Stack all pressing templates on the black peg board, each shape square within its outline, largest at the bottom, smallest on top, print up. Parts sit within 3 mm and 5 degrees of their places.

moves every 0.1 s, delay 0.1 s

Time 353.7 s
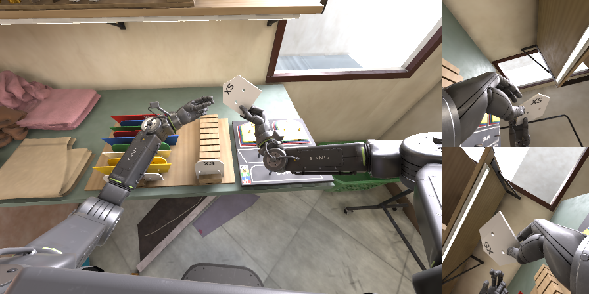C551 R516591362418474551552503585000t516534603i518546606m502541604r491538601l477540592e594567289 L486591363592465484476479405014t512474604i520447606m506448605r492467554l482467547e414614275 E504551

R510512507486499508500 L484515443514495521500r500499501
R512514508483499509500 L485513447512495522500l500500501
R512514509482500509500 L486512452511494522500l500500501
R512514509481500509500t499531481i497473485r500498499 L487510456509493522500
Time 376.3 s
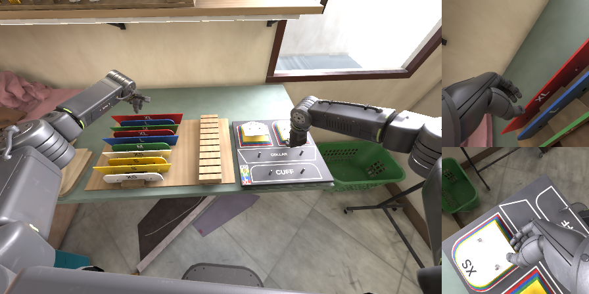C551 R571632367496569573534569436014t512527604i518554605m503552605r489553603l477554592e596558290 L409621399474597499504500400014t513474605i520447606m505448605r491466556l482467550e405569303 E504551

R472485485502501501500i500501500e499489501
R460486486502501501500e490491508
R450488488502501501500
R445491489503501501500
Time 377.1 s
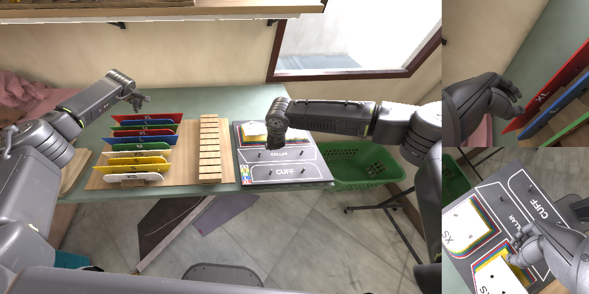C551 R546626361496565576532573439018t512524604i518555605m503555605r489555603l477557592e588554295 L409620399474597499504500400014t513474605i520447606m505448605r491466556l482467550e405569303 E504551

R461508501503500501500
R472510503502500501500e477507509
R485507503e484504506
R494504501
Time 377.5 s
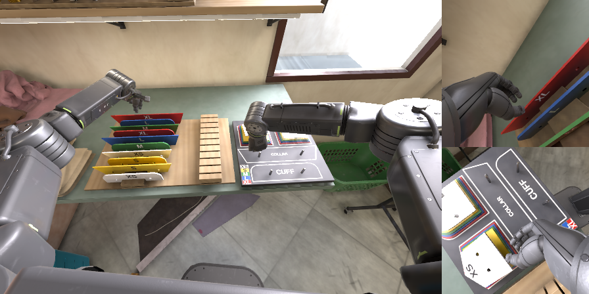C551 R532628361497563578531575441018t512524604i518555605m503555605r489555603l477557592e579557300 L409620399474597499504500400014t513474605i520447606m505448605r491466556l482467550e405569303 E504551

hold
hold
hold
hold
hold
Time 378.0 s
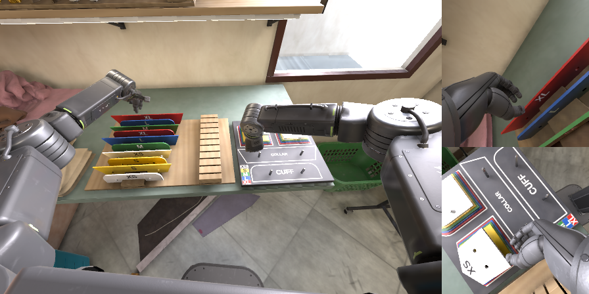C551 R530629362496562578531575441018t512524604i518555605m503555605r489555603l477557592e577557301 L409621399474597499504500400014t513474605i520447606m505448605r491466556l482467550e405569303 E504551

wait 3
R501501505
R501503512
R500504518
R499504520t500502500i500499500m500498500r500496500l500497500
R499503519501499501500t500504500i500497500m500496500r500494500l500495500
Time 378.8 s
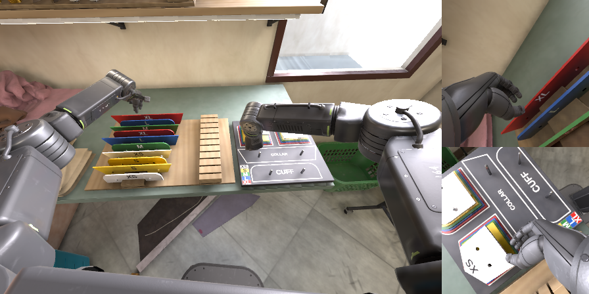C551 R530630365496563578531575441018t512524604i518555605m503555605r489555603l477557592e575558301 L409621399474597499504500400014t513474605i520447606m505448605r491466556l482467550e405569303 E504551

R499503516t500504500m500496500r501494500l500495500
R500502510t500504500i500496500m500496500r501494500l500494500
Rt500504500i500496500m500496500r500494500l500494500
Rm500496500r500494499l500494500
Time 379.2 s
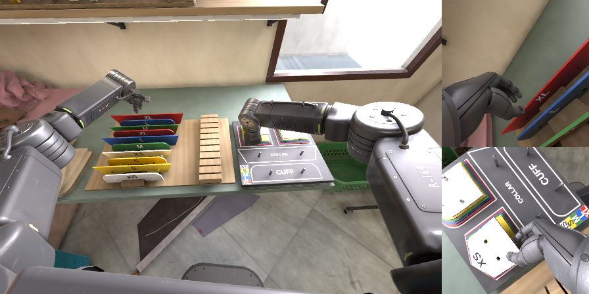C551 R530632371495562578530575442009t512529604i518551605m503550605r490548603l477551592e571560302 L409621399474597499504500400014t513474605i520447606m505448605r491466556l482467550e405569303 E504551

Rt500504500i500496500m500495500r500495499l500494500
Rt500504500i500496500m500495500
Rt500501500i500501500m500495500
Rt501504498i500498499m500500499
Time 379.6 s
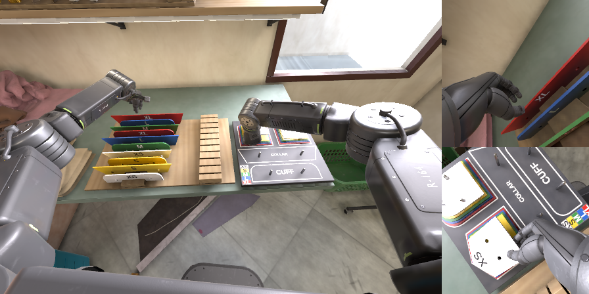C551 R530632372495562578530576442003t512531605i518549605m503545605r490543602l476544592e571560302 L409621399474597499504500400014t513474605i520447606m505448605r491466556l482467550e405569303 E504551

Rt501512495i499494497m500499498
R501499498500501500500t502520491i499490496m500497497
Rt502519492i499490496r500498499
R501500497m501495498r501497498
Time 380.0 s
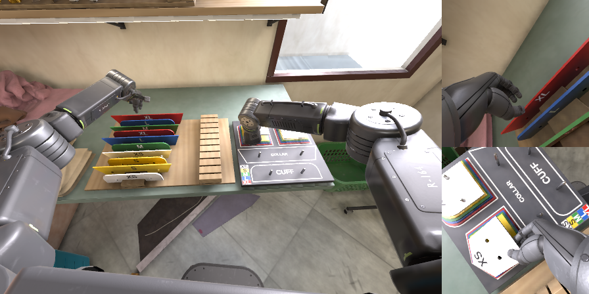C551 R530632372496562578530576442000t513534603i517548605m503545605r490543602l476544592e571560302 L409621399474597499504500400014t513474605i520447606m505448605r491466556l482467550e405569303 E504551

R501500497500501500500t501516493m501495498r501496498
R501501497i500490496
R501502497500502500500r500498499
R501502498
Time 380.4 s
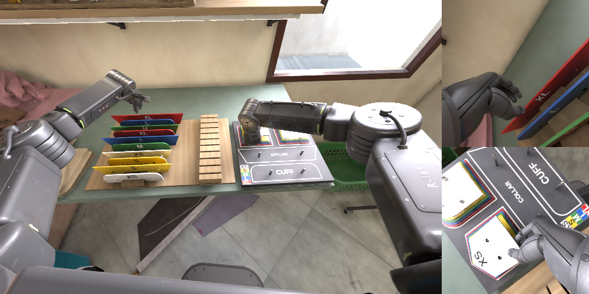C551 R530632371496562578530576442000t513534603i517548605m504545605r490542602l476544592e571561302 L409621399474597499504500400014t513474605i520447606m505448605r491466556l482467550e405569303 E504551

R501502498
hold
hold
hold
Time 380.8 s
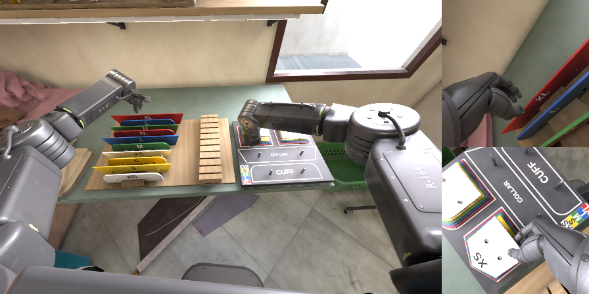C551 R530633371497562579529576441000t513534603i518548605m504545605r489543602l476544592e571561302 L409621399474597499504500400014t513474605i520447606m505448605r491466556l482467550e405569303 E504551

R501500499
hold
Rr501496498
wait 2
Rt500508497i500495498m500498499r500498499 L501506499
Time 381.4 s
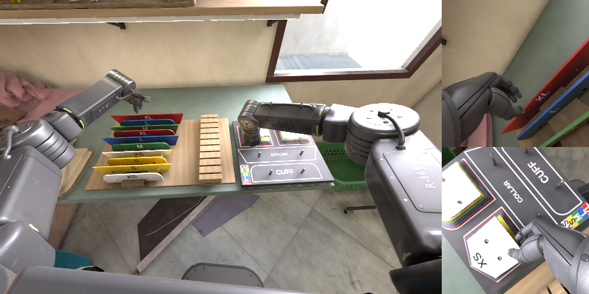C551 R530633371497562579529576441000t513534603i518548605m504545605r490543602l476544592e571561302 L409621399474597499504500400014t513474605i520447606m505448605r491466556l482467550e405569303 E504551

R500498499t499500500i500499500m500499500r499500500 L500514499501499500500
Rt500499500i500501500m500501500r500501500l500501500 L500521499
Rt500499500i500502500m500502500r500502500l500502500 L499524499t500497500i500505500m500503500
R501498498t500498500i500502500m500503500r500503500l500503500 L498522498t500495500i500507500m500505500
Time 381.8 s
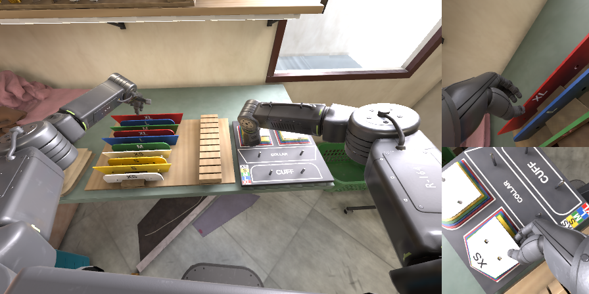C551 R530633371497562578529576441003t513532604i518550605m504546605r489544602l476544592e571561302 L408626399474597499505500400014t513474605i520447606m505448605r491466556l482467550e406571303 E504551

R501498497i500502500m500503500r500503500l500503500 L498519498t500495500m500506500
R500498492t500498500 L498512498t500495500i500508499m500506500
R499498487i500501500 Lt500495500m500506500
R499499482l500501500 Li500504500m500505500
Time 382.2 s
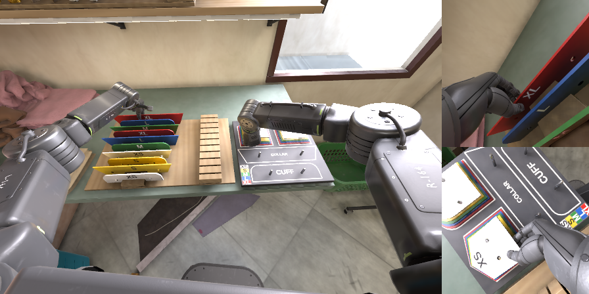C551 R529632370497562578529576441008t513531604i518552605m504549605r489547602l476547592e572560302 L408632399474597499505500400002t513469605i520455606m505454606r491466556l482467550e408573303 E504551

R500498481 Lt501491497i498504498m500503498r500500499
R500489485 Lt502483493i497507497m499505496r500500497l500500498
R500478492t500499500i500499500m500502500r500502500l500502500e506485499 L501500498t503478489i497510495m499508494l501500498
R500465496500501501500t500498501r500505500l500506500e504472501 Lt503480490
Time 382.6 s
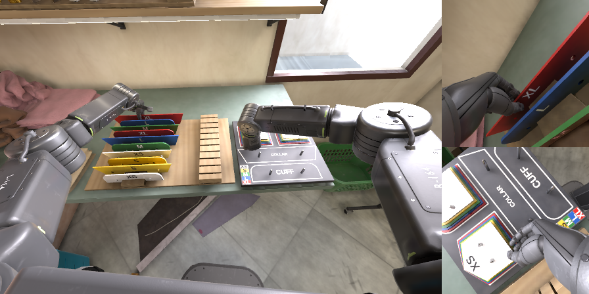C551 R529632365497562579529576441008t513530604i518553605m504549605r489547602l476548592e574560302 L407632399474597499505500400000t513468605i520456606m505455606r491466555l482467549e408574303 E504551

R499457497501502503500t500497501i500499500e504465499 L501497498t503480491i497512495m500511495r500500498l501499498
R496457496503505508500 L501490498r500500498
R494462494505508512500t500496500i500502500m500503500r500504500l501504500 L501481498m499510495r500500498l500500498
R493469493506511515500t500491500i500508500m500508500r500509500l500508500 L501468498t502479491r500500498l500500498
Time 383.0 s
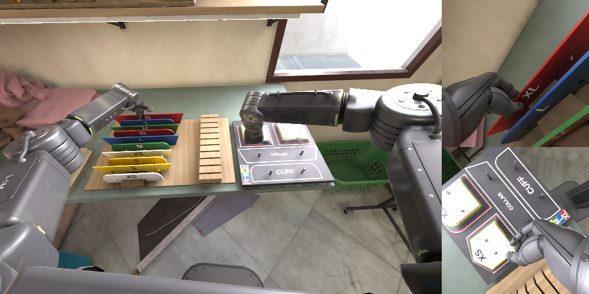C551 R528619364497561579526577442011t513528604i518552605m504551605r489552602l476553592e577549301 L408631399474597499505500400000t513467604i519456606m508456605r491466552l482466547e408573303 E504551

R492474492507511516500t500486500i500513500m500514500r500512500l501511500 L502457498
R492478493508512517500t500483500i500517500m500515500r500516500l499517500 L506448499r500500498l500499498
R492480493508512517500t500482500i500518500m500516500r500518500l500515499 L510443499
R492481493508512517500t500481500i500518500m500518500r500519500l500515497 L521442497499501496500r500499498l500499498
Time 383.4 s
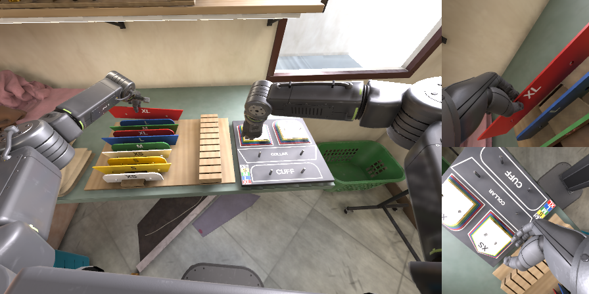C551 R525609362498553585502585447041t513513605i518567605m504566605r489566602l476568592e583546298 L408617399474597499504501400000t513468604i518456606m507457605r491466550l482466544e404566303 E504551

R492482493508511517500t500485500i500514500m500515500r500514500l501510497 L532446494499502492500
R492483492508511517500i500508500 L545454491499504485500
R492483493508511517500 L553464488499505480500
R492483493507511517500r500501500l500503499 L557473487498506477500r500499499e503502501
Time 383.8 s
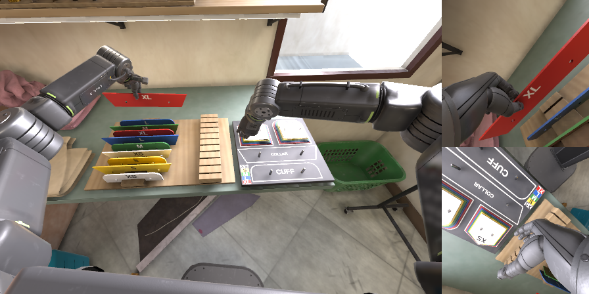C551 R522603360500544590479588457075t513495605i518583605m504582605r489583602l477581589e588547295 L419600398484599499502499400000t513467604i518456606m507457605r492466548l482465543e402561303 E504551

R492483493507511518500 L558480486498506475500e503505501
R492483493507510518500 L558485486498506474500e504509501
R492483494507510518500 L557488486498506474500
R493483494507510518500 L557490485498506474500
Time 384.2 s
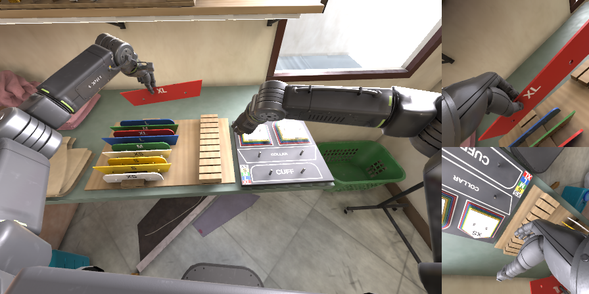C551 R520598359503538592459585466076t513495605i518583606m504583605r489583602l477583588e590548294 L436595394507600497496498400000t513467604i518456606m507457605r492465548l482465543e402562303 E504551

R493483494507510518500 L555491485498506474500
R493484494507509518500 L553493485497505474500
R493484495508509519500 L552494486496504473500
R493484495508509519500 L551495486496504473500
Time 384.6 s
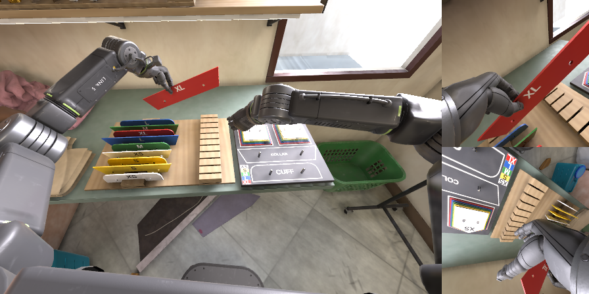C551 R517592357507531595437575480076t513495605i518583606m504583605r489583602l477584588e594552291 L457591388537592493488497401000t513467604i518456606m507457605r492465548l482465543e404567303 E504551

R493485495508509519500 L550495486496503473500
R494485495507508519500 L549496485496503474500
R494485496507508519500 L548497485496502474500t501479491i500511496m497510495r500499499
R494485496507508519500e502515497 L547497485495502474500
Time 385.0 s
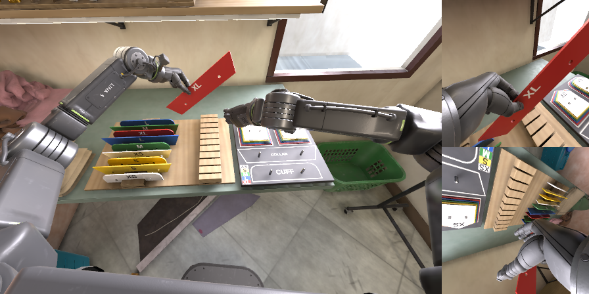C551 R515587356511525596423563492076t513495605i518583606m504583605r489583602l477584588e596556290 L472590384559580487483496401000t513467604i518456606m507457605r492465548l482465543e406572303 E504551

R494486496507508519500 L546497486495502474500
R494486497507508519500 L546497486495502474500i497508497m502506497
R495486497508508519500 L545498485495502474500i497506497m503505497
R495486499508508519500 L545499485495502474500
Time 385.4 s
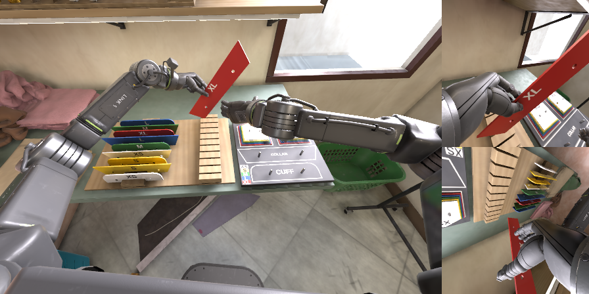C551 R513582355515520597411545504076t513495605i518583606m504583605r489583602l477584588e596561289 L488588380579559481480496402000t511468604i522457606m502457605r492464547l482465543e410579302 E504551

R495486500508508519500 L543499485495502475500i497509496m500510495
R495486502507507519500 L540500487495501477500
R496488504507507517500 L534499488495501480500m500512493
R498491509506505514500 L527499490496501484500
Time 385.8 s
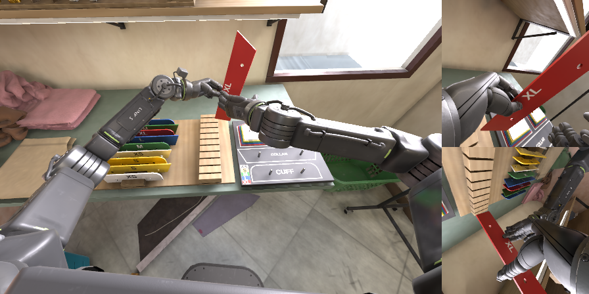C551 R511578356520516597404524516076t513495605i518583606m504583605r489583602l477584588e595568289 L502587375591533476476496403000t511466604i521456606m504454606r492464547l482465543e416588301 E504551

R500494512504504510500 L519499492497501488500
R500496510503502506500 L512500495i497510496m497513493
R500498505
Lt505481492
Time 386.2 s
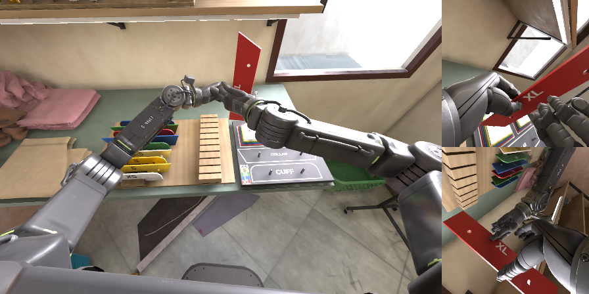C551 R511575359523514596403510522076t513495605i518583606m504583605r489583602l477584588e593573289 L510587372595518474475495403000t511466604i521456606m507454606r492464547l482465543e421594300 E504551

Lm499512494
hold
Lt506480491m501510495
Lm503508496
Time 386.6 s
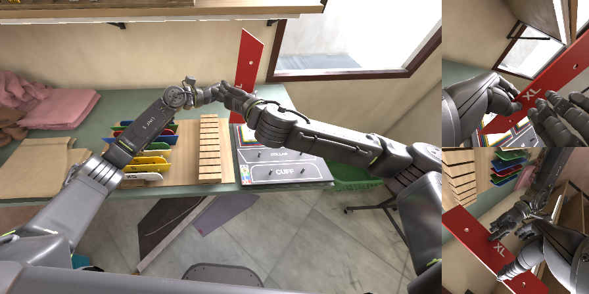C551 R511575360523513596403509522076t513495605i518583606m504583605r489583602l477584588e593573288 L510587372595517474475495403000t511467604i521456606m501456605r492464547l482465543e422594300 E504551

hold
R499499499
Lt504480491i497511495m500510494
hold
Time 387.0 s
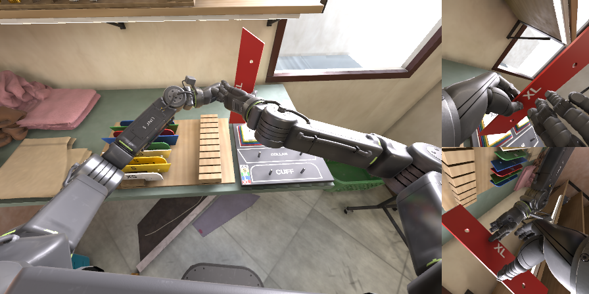C551 R511575360523513596403509522076t513495605i518583606m504583605r489583602l477584588e593573288 L510587372595517474475495403000t512466604i521456606m505455606r492464547l482465543e422594300 E504551

hold
Li496510496m498511494
hold
hold
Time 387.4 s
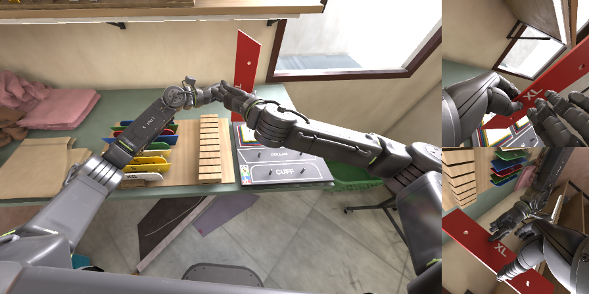C551 R511575360523513596403509522076t513495605i518583606m504583605r489583602l477584588e593573289 L510587372595517474475495403000t512466604i522456606m506455606r492464547l482465543e422594300 E504551

R500501499501502501500
R500503499503504503500 Li496512495m502509496
R500505500505507504500
R501507501507509505500
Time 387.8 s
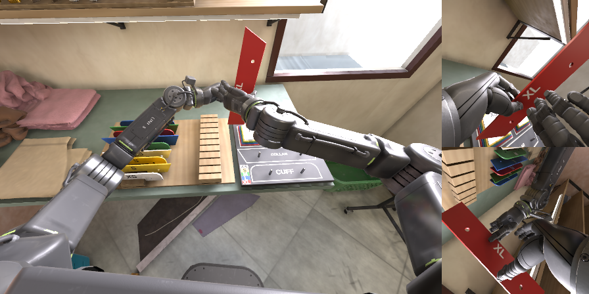C551 R511576360525512596403507524076t513495605i518583606m504583605r489583602l477584588e592576289 L510587372595517474475495403000t512466604i520455606m504455606r492464547l482465543e422594300 E504551

R502508503508509506500 Li498513494m499511494
R503509506508509506500
R505507512
R506504517503504502500 Li497512495m503508495
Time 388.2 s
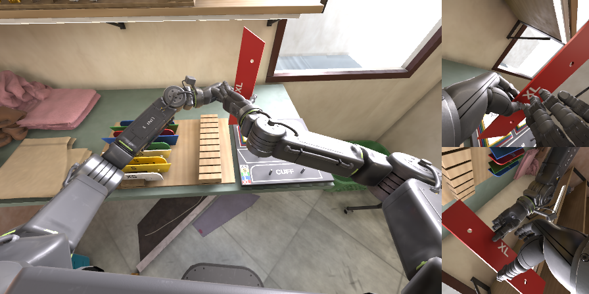C551 R512578362534506594406498534076t513495605i518583606m504583605r489583602l477584588e588583288 L510587372595517474475495403000t512467604i520456606m501456605r492464547l482465543e422594300 E504551

R508502520e497497503
R507500518t500502500i500498500m500497500r500498500l500498501e500495503
R505498511t500508500i500492500m500492500r500492500l500493503e501495502 Lm499510494
R502497505t500511500i500489500m500489500r500489500l500490503e500498501
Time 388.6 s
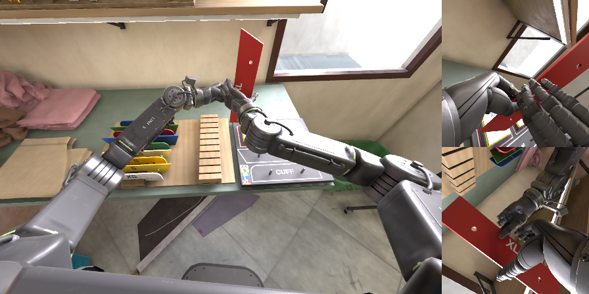C551 R514579368536505593407497536073t513496605i518582606m504582605r489582602l477583589e588582289 L510587372595517474475495403000t513467604i521457606m507455605r492464547l482465543e422594300 E504551

Rt500502500i499500500m499500500r500495500l500496502e500498501
R500498499t500506500i500498500m500499500r500496500l500497501
Rt500511500i500496500m500499499
Rt500514500i500492500m500495500r500497500l500497501
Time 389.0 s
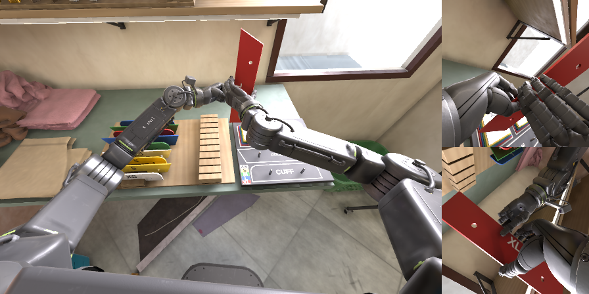C551 R515579369536505593407497536061t513503605i518577606m503577605r489575602l477576591e588581289 L510587372595517474475495403000t512467604i521457606m504455605r492464547l482465543e422594300 E504551

Rt500513500i500494500m500495500r500498500l500498500
Rt500513499i500493500l500499499
hold
Rl499501499
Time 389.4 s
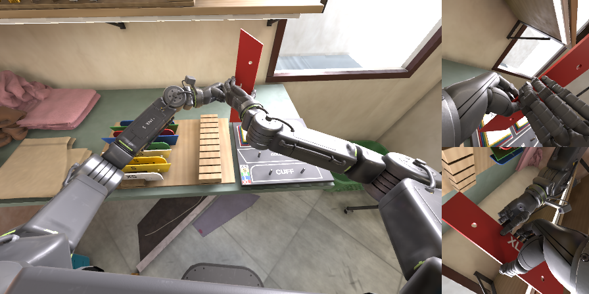C551 R515579369536505593407497536058t513504605i518575606m503575605r489575602l477570593e588581289 L510587372595517474475495403000t512467604i521457606m504455605r492464547l482465543e422594300 E504551

Rl499502499
Rt500513500l499503498
Lt502489496i498506498m501505498
R502500498 L502500498t500501500i500501500m500501500
R502501498 L503501498i500499500m500499500
Lt500501500i500498500m499498500
Lt500501500i500497500m499497500
